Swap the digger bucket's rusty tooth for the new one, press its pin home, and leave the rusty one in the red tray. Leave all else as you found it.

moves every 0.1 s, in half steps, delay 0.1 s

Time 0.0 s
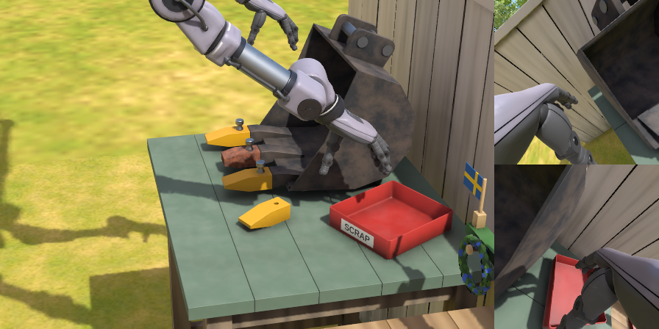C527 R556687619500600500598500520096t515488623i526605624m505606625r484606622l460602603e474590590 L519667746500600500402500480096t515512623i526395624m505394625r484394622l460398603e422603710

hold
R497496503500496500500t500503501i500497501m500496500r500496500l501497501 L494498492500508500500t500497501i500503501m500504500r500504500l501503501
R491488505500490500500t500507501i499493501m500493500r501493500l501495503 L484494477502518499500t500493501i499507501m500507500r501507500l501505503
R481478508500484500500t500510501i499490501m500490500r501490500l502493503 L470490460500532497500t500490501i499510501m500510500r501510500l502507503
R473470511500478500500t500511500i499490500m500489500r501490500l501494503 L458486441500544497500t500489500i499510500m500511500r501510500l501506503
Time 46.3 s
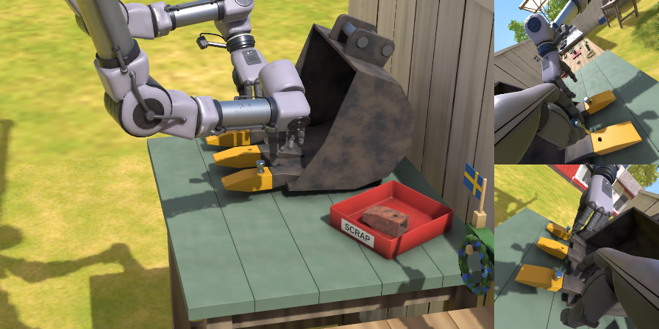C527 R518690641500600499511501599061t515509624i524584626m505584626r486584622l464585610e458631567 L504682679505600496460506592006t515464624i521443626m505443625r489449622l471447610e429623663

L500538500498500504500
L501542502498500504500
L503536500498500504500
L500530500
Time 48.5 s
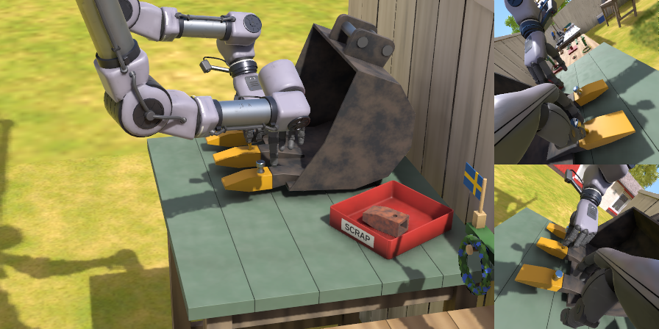C527 R518690641500600499512501599061t515509624i524584626m505584626r486584622l464585610e458631567 L505698679501600496460504592006t515464624i521443626m505443625r489449622l471447610e435619667

L496518498t504470487i499518492m500514492
L493524498t504469486i499519492m500515492r500501500l500501500
L492526496t504470486m500516491
L490526498
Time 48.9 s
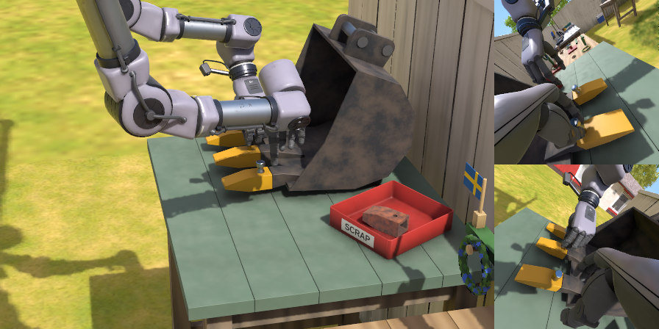C527 R518690641500600499512501599061t515509624i524584626m505584626r486584622l464585610e458631567 L505700679502600496460504592004t514463624i521443625m505443625r489449622l471448610e436618667

L486532496
L486530496t505469484m500511495
L489518496t506467484
hold
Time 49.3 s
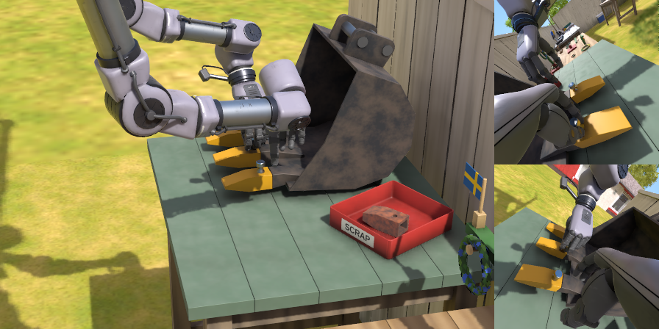C527 R519690641500600499512501599061t515509624i524584626m505584626r486584622l464585610e458631567 L504703679502600496460504592004t513462623i521443626m505442626r489450622l471448610e436617668

hold
L494506499t505475489i499515494m500509496
L500500503t502491497i500505498m500503499
L500498503t500501500i500500499m500500499
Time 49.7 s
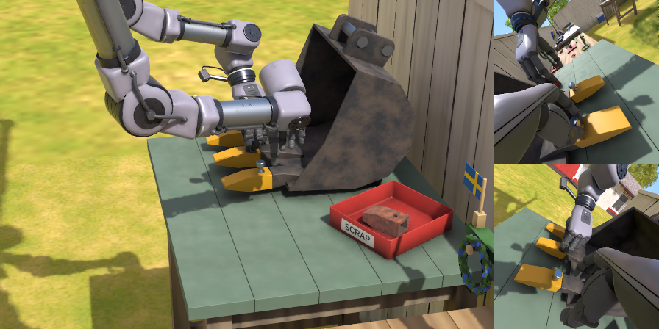C527 R519690641500600499512501599061t515509624i524584626m505584626r486584622l464585610e458631567 L504703679502600496460504592004t513462623i521443626m505442626r489450622l471448610e437617669

Li500499500m500499500r500499500l500499500
Lt500501500r500498500l500498500
L500498500m500499500
Lt500502500i500498500m500498500r500496500l499496500
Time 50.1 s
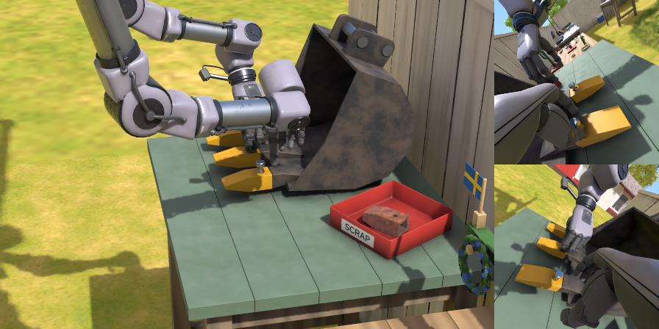C527 R518690641500600499512501599061t515509624i524584626m505584626r486584622l464585610e458631567 L504703679502600496460504592009t513464624i522441626m505440626r489449622l471447610e437617669

L500496500t501507500i501494499m500494499r499492500l499495500
L500480500t502511500i501489499m500490499r499488500l498491500
L502462499i501489499r499485500l497487500
L504460492i500495500
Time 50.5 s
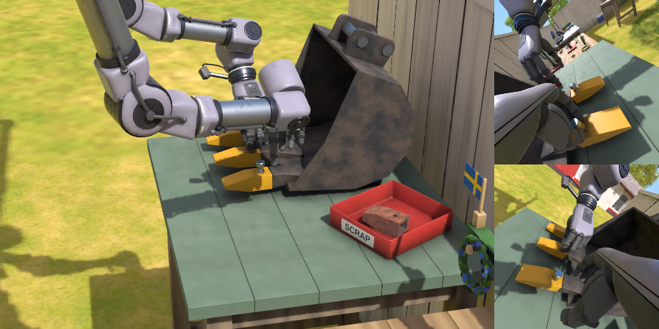C527 R518690641500600499512501599061t515509624i524584626m505584626r486584622l464585610e458631567 L504700679502600496460504592024t514472624i522433625m505432625r488439622l469440610e434619667

L509470482m500500501l498492500
L514484476m500501500
L514496473m500501500
L511508481
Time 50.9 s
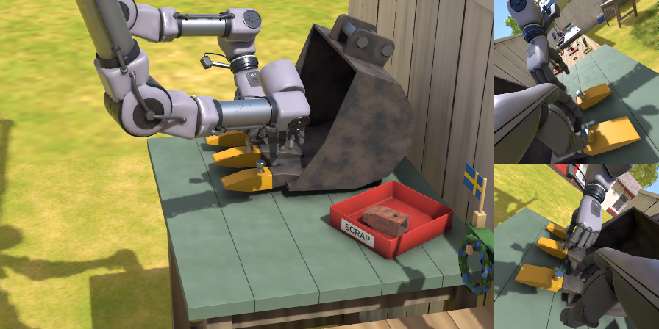C527 R518690641500600499512501599061t515509624i524584626m505584626r486584622l464585610e458631567 L506694675502600496460504592030t515476624i523430625m505430625r487430622l467430610e434620663

L504514492
L499516498
L494516499
L490522498t500500501
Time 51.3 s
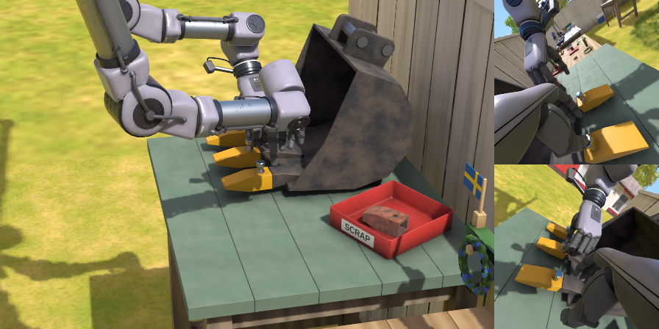C527 R518690641500600499512501599061t515509624i524584626m505584626r486584622l464585610e458631567 L507696674502600497460504592030t515475624i523430625m505430625r487430622l467430610e435619663

L488528494500500500500
hold
L488522492
L494504492t498504502
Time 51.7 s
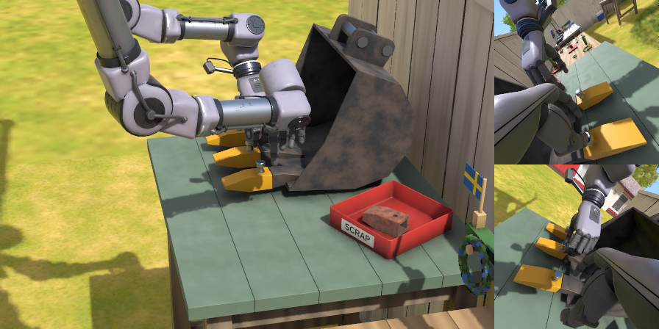C527 R519690641500600499512501599061t515509624i524584626m505584626r486584622l464585610e458631567 L507697675501600499460502592027t516473623i523430625m505430625r487430622l467430610e435619662

L495484494t499507502i500498500m500497500r500497500l499497500
L481460502t500510501i500495500m500495500r500495500l499495500
L464440513t500505500
L447432517t500502499
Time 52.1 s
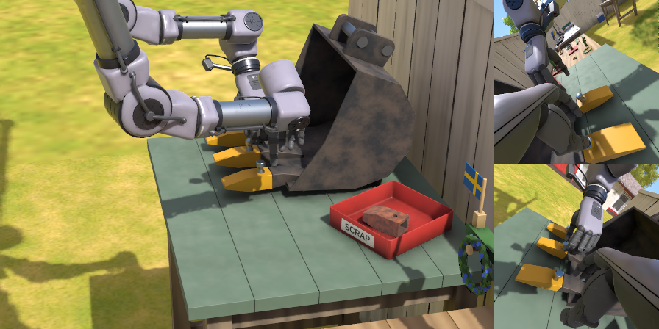C527 R518690641500600499512501599061t515509624i524584626m505584626r486584622l464585610e458631567 L505693674501600497460503592036t515479625i523428625m505428625r487428622l467427610e432621661

L441432516
L450444514
L463458512
L481478505
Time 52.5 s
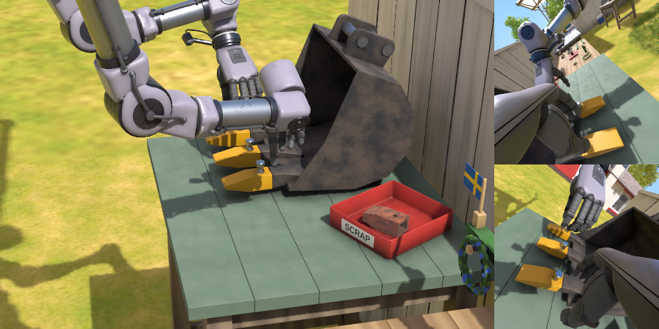C527 R518690641500600499512501599061t515509624i524584626m505584626r486584622l464585610e458631567 L494678677502600497460504592040t515481624i523425625m505426625r487425622l466425610e419628659

hold
L498500501
hold
hold
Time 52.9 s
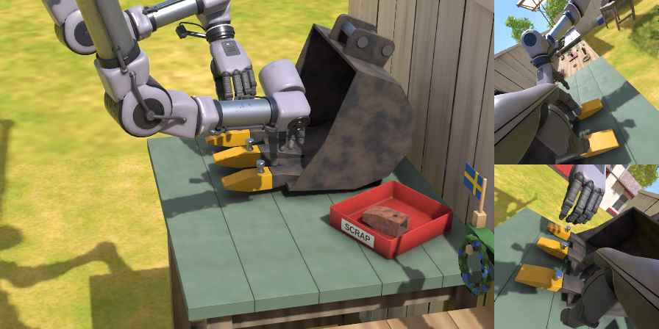C527 R518690641500600499512501599061t515509624i524584626m505584626r486584622l464585610e458631567 L492677678502600497460504592041t515481624i523425625m505426625r487425622l466425610e419628659

hold
hold
hold
hold
